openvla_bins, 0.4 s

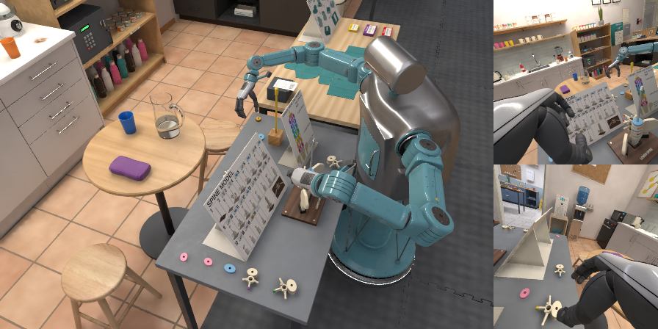R 14 -238 1727, 26 88 40, -79 43 -43, 58, tips 15 10 124, 24 83 125, 6 84 125. L 183 61 1157, 19 29 94, 88 37 -30, 22, tips 17 -21 106, 17 -73 108, 6 -44 74. Base. Camera 1988, -4 -70 -71

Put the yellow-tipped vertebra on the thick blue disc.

128 128 128 128 128 128 156 128 128 128 128 128 128 128 128 128 128 128 128 128 128 128 58 128 128 128 128 128 128 128 128 128 133 129 131
